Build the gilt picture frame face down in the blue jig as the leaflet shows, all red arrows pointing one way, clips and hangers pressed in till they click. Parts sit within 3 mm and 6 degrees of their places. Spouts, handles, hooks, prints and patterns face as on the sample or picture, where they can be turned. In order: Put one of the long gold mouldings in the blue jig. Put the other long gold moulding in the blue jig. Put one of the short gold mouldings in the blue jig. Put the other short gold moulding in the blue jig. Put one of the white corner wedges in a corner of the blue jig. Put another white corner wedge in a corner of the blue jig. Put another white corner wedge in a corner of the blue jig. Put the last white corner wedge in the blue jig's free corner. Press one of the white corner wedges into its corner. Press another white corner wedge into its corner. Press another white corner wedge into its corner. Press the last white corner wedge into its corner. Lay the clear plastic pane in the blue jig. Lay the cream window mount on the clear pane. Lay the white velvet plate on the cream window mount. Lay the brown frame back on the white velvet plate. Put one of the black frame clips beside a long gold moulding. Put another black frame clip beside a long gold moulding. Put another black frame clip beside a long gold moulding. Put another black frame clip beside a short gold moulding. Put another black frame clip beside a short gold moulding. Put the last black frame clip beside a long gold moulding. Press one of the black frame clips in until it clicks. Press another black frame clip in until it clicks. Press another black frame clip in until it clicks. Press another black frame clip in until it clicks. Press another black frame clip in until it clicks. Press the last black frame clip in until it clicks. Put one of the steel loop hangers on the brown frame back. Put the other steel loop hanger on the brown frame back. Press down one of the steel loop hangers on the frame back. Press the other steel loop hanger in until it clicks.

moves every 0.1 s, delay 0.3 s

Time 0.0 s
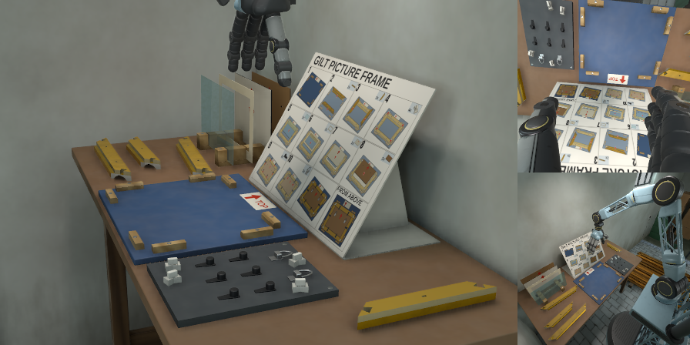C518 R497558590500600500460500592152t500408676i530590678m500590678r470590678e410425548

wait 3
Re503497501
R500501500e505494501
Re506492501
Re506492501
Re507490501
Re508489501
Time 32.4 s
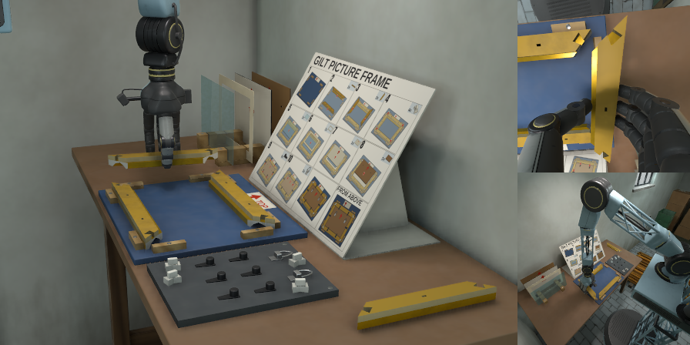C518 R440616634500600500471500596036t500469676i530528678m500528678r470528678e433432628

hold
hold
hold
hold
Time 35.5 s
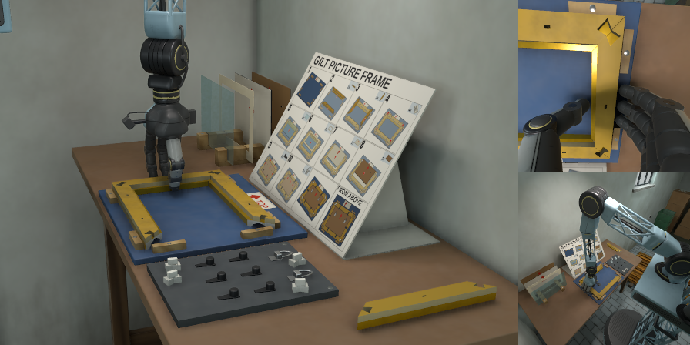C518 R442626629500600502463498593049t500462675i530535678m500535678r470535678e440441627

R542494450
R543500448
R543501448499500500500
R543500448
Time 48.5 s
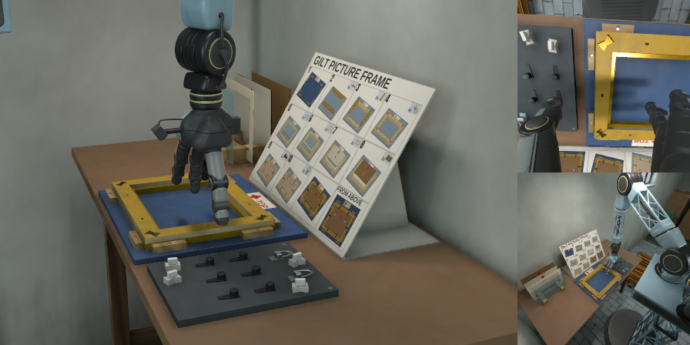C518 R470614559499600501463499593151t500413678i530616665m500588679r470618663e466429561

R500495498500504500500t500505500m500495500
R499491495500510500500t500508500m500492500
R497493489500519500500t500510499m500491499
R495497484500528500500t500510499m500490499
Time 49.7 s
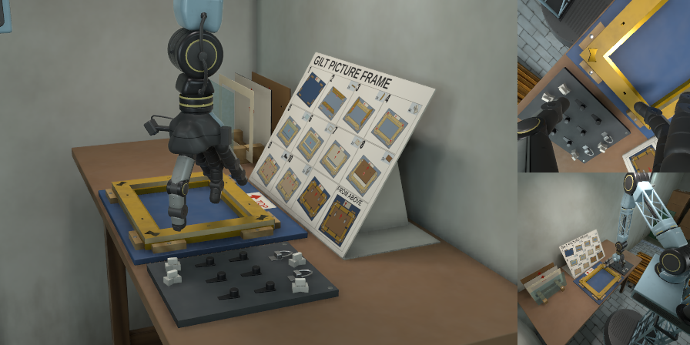C518 R466613545499600501546500589111t500428676i530624658m500563678r470625657e466427549

R494503479500536500500t500509500m500488495e499504470
R495503478500536500500t500509500m500488490e498503469
R495504479500537500500t500509500m500489485e498504470
R495504479500537500500t500509500m500490487e497504471
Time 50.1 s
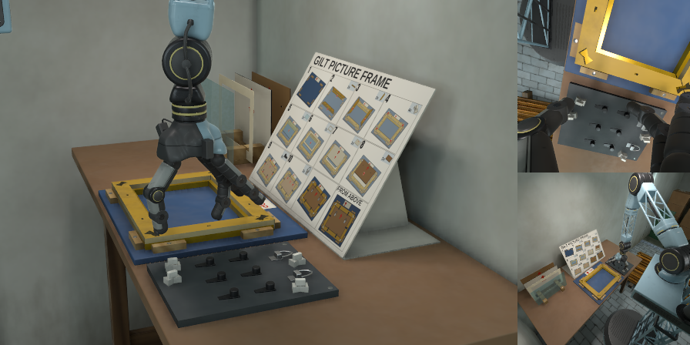C518 R464614537500600500585500553088t500437676i530624658m500549678r470625657e467429538

R494504480499536500500t500509498m500491492e497504472
R494504479499536500500t500510493m500491497e496504471
R494504479500537500500t500511487m500490499
R495504479500537500500t500511484m500493500
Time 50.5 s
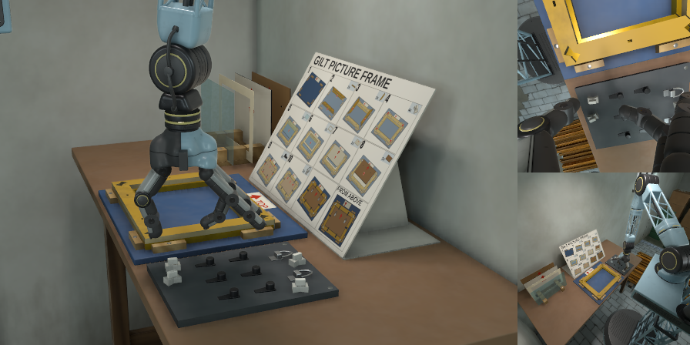C518 R462616528500600500600500503063t500447676i530624658m500533662r470625657e466431526

R495503479500537500500t500510488m500495500
R495504480500536500500t500509494m500495500
R494505481500534500500t500507498
R495507483500530500500t500506500m500498500
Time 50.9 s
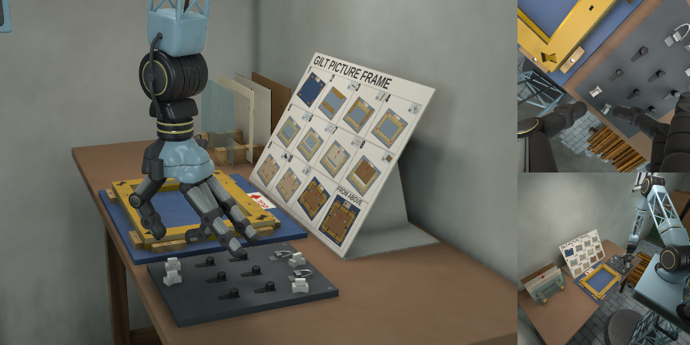C518 R460618519499600500588501452038t500462662i530624658m500524660r470625657e464433514

R496511488500521500500t500505501
R498513494500511500500t500506501
R500509498t500505500
Rt500505500
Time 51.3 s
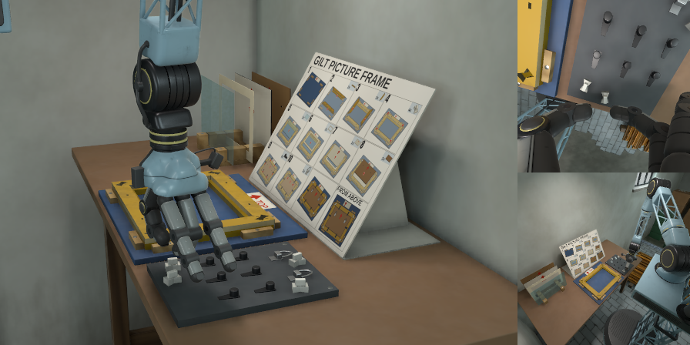C518 R458620512499600500557501418026t500471657i530624658m500520660r470625657e461435502

Rt500502499i500500499m500496499r500499501
Ri500501499m500499500r500499500
R500501501500499499500m500499500
R500508501500495499500t500501500i500505496m500502500r500502498
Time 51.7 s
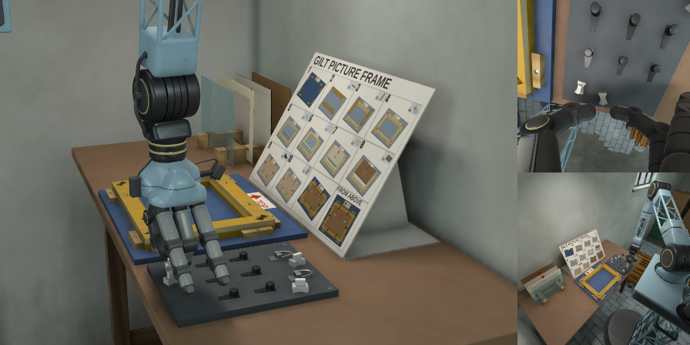C518 R458623511499600500552501415020t500476658i530624658m500520660r470625657e461439498

R500516501500491499500r500503497
R500520501500492500500i500502498r500503497
R500518501r500505496
R500511500r500505496
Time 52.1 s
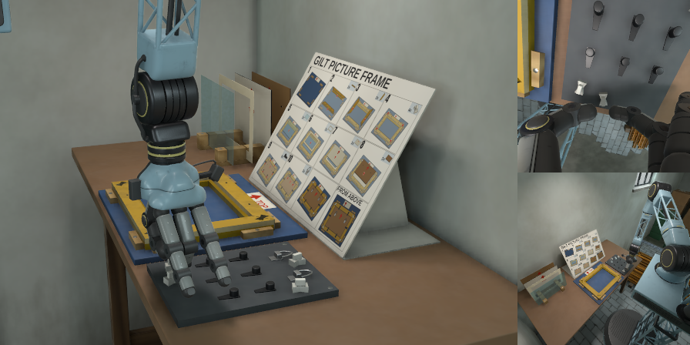C518 R458625511500600500556500417018t500477657i530624658m500519660r470621660e461440497

hold
hold
hold
Rt500503500m500497500
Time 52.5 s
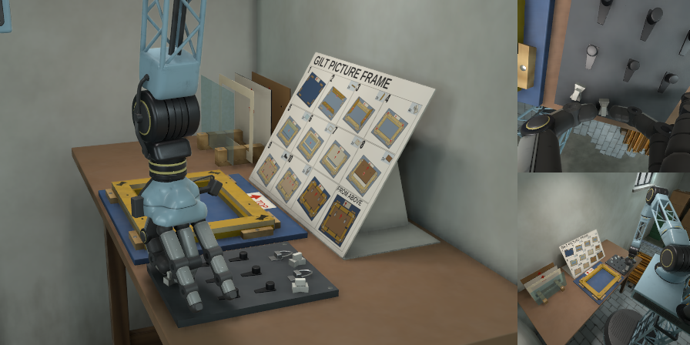C518 R458631512500600500560500420019t500478658i530625657m500520660r470623658e464447496

Rt500505500m500495500
hold
Rt500504500m500495500
Rt500503500m500495500
Rt500503500m500495500
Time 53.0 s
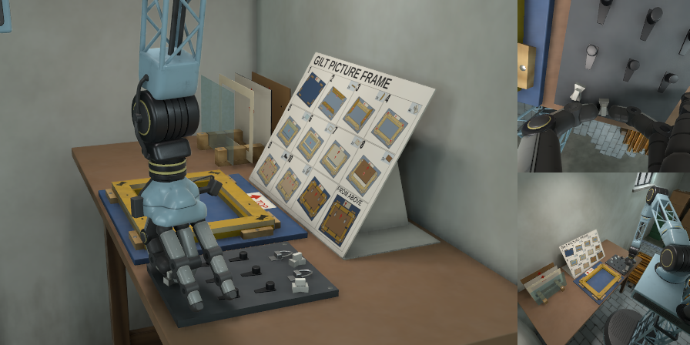C518 R458631512500600500560500420014t500480658i530625657m500517660r470625657e464447495

Rt500504500m500495500
Rt500503498i500497502m500494497r500498502
Rt500507495i500493506m500487492r500494505
Rt500511493i500493506m500481487r500493506
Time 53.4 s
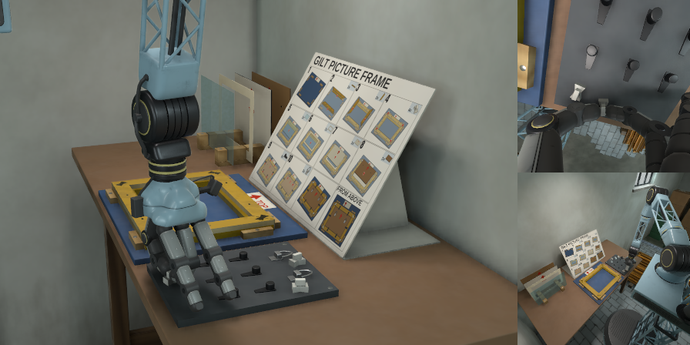C518 R458631512500600500560500420006t500483658i530625657m500512661r470625657e464447495

R500495500t500511493i500492506m500481487r500493506
R500486500t500513493i500492506m500479487r500492506
R497478508500499500500t500513492i500492506r500492506
R492474522500498500500i500492505r500492506
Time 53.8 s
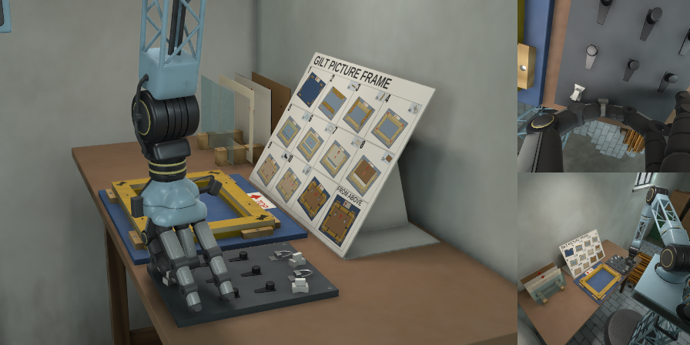C518 R458631512500600500560500420005t500484658i530618662m500512661r470619662e464447495

R486478539500497500500i500492505m500479486r500492505
R481487551500496500500i500492505m500478485r500495503
R478495559500496500500t500514492i500492505
R477499560500495500500t500514491i500493504r500496502e515511528
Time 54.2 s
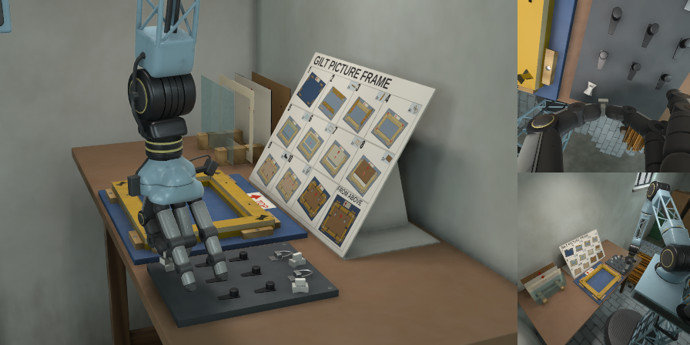C518 R456622517500600500562500421005t500484658i530608669m500512661r470610669e462440499

R477499561500495500500r500495503e516513532
R477499561500494500500r500495503e517514537
R478499561501494500500
R477500561501493501500
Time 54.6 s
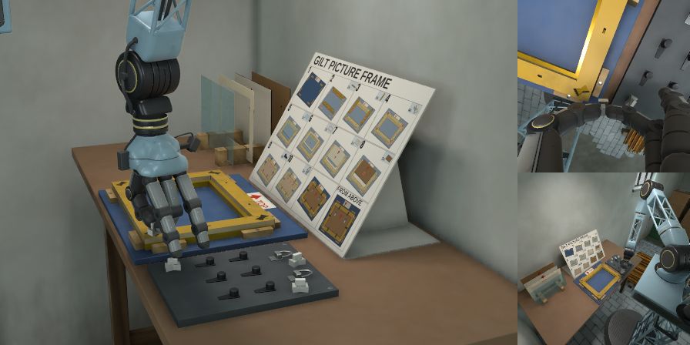C518 R447620540500600500567500425005t500484658i530599675m500512661r470604672e466440510

R478499560501493501500
R477499561500492500500
R477499560500491500500e507510559
R477499560501491500500
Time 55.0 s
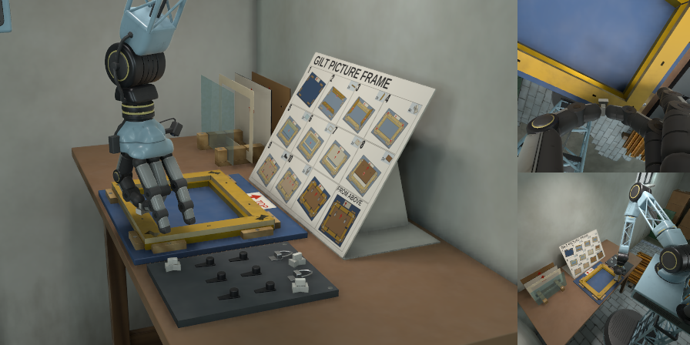C518 R437619565500600500573500432005t500484658i530598675m500512661r470601674e473445528

R478499560501490500500
R478499561501489500500
R478499560500488500500e487501571
R478500558500487500500e484499567
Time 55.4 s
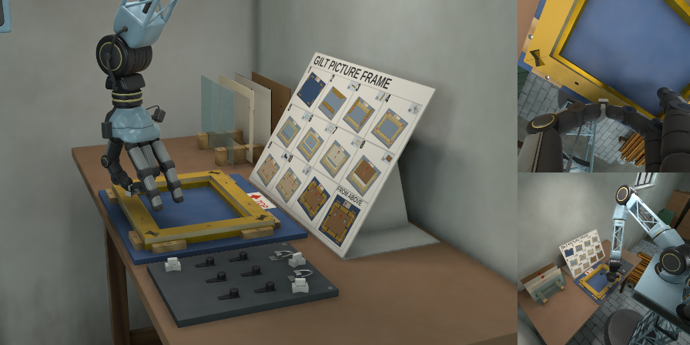C518 R428619589500600500581500441005t500484658i530598675m500512661r470600674e476449552

R482503547500489500500e484502556
R488508532501492500500e490507537
R494509516500496500500e496509519
hold
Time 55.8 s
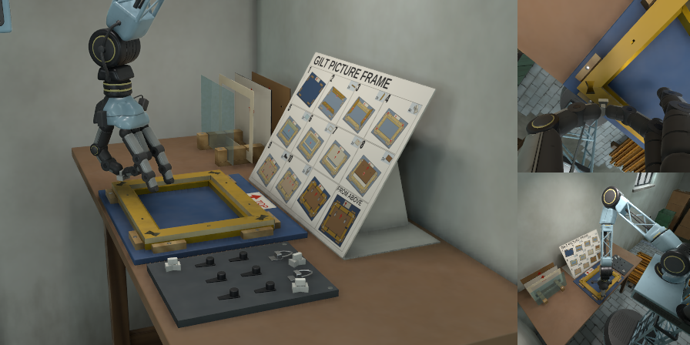C518 R418619613500600500590500456005t500484658i530598675m500512661r470600674e471450581

R500501501
hold
hold
R501504498500499501500
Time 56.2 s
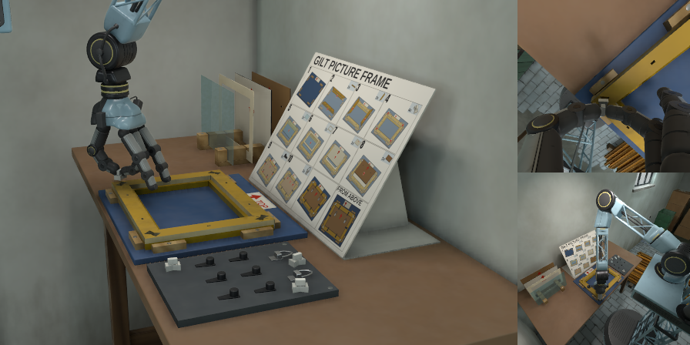C518 R416622619500600499592499461005t500484658i530598675m500512661r470600674e468453593

R501509496500499502500
R501510497
R501508499
R501504500
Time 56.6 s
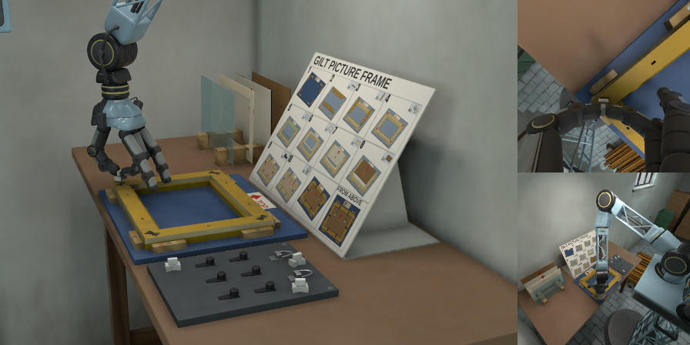C518 R416623619500600499592500461005t500484658i530598675m500512661r470600674e468453592

R500502500
hold
hold
R500501500t500507496i500499500m500488493
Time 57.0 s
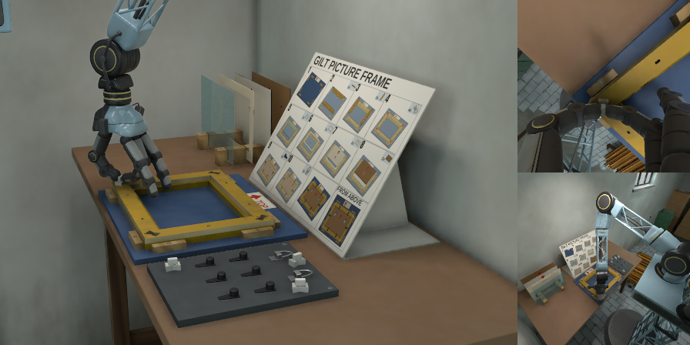C518 R417625619498600500592501461005t500484658i530598675m500512661r470600674e469456592

R500500500t500501500i500501500m500499500
Rt500499500i500501500m500501500
hold
Rt500498500i500499500m500502500
R500498499t500498500m500502500
R501489497t500495500i500501499m500505500r500502499
R503480491500502500500i500514492m500506500r500513492
R511482473500507500500i500516490m500505499r500518488
R519490453500513500500i500516489r500516488
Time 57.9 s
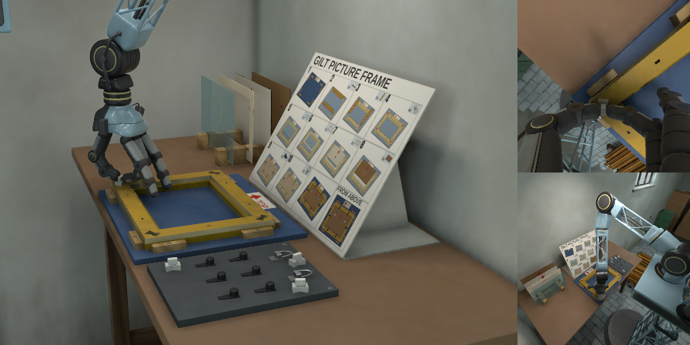C518 R417625619499600500592501461009t500482658i530598675m500514661r470600674e469456592

R526498439500516500500i500513490e513492442
R527501435500517500500i500511492r500508494e506487456
R525502436500517500500i500507494r500506495e500484469
R526501437500517500500i500504497e499483469
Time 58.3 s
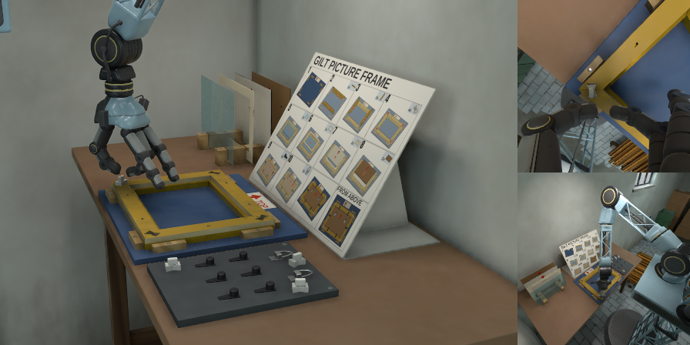C518 R421619609499600500588501453018t500478658i530613666m500520660r470616664e471449580

R526502436500517500500e499488466
R526501437499517499500
R525502438499516499500
R526502437499517500500
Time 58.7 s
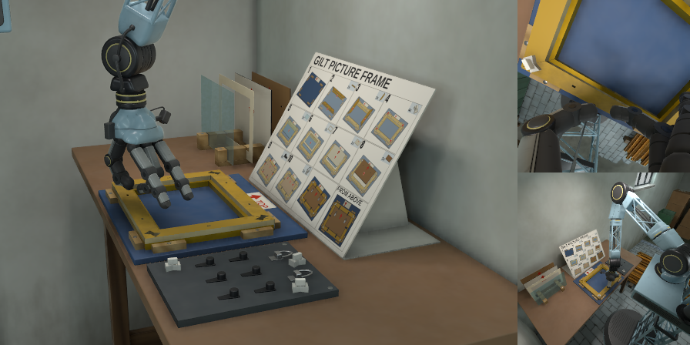C518 R432620583498600501574502433019t500478658i530624658m500520660r470624658e472443563

R527502435499517500500
R526502435499517500500
R525502438499516499500
R524503440500516499500
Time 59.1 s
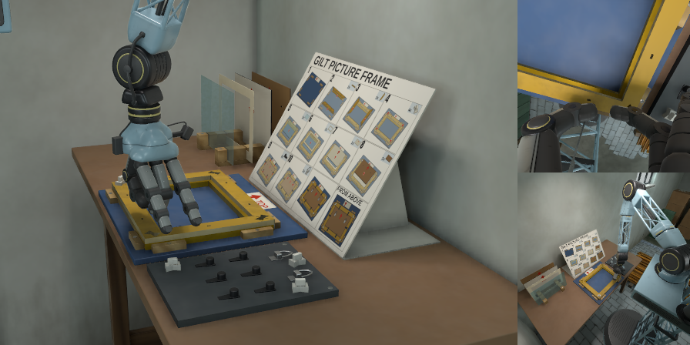C518 R443620557499600501556501417019t500478658i530625657m500520660r470624657e472440540

R518508454500512500500
R511513471500508500500
R505512489
R502505497499501499500
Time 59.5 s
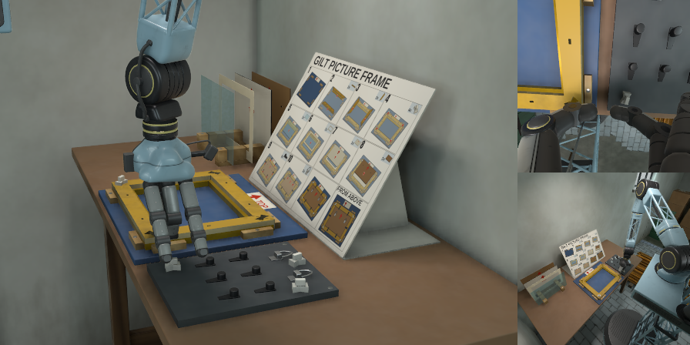C518 R453621532499600500535501406019t500478658i530625657m500520660r470624657e468438516

hold
hold
R500500501
hold
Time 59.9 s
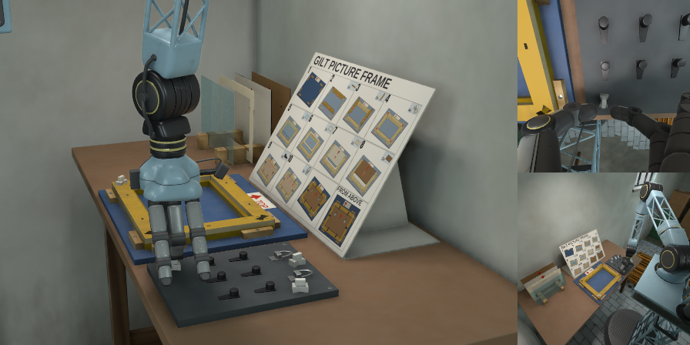C518 R457625524499600501528501404019t500478658i530625657m500520660r470624657e467442510

R500503500500501500500
R501509500500502500500
R501514500500503500500
R501514500
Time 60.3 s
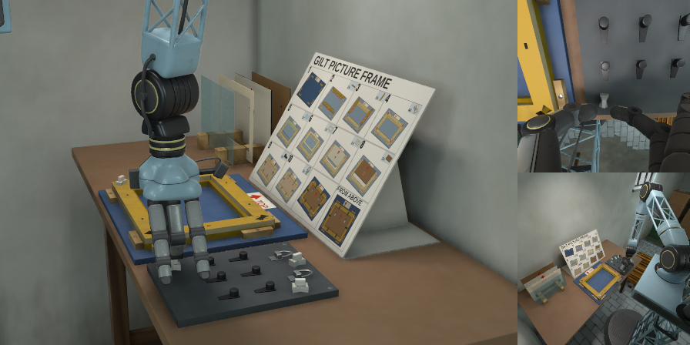C518 R457625524500600500529500404019t500478658i530625657m500520660r470624657e467442510

R501511500
R500506500
hold
hold
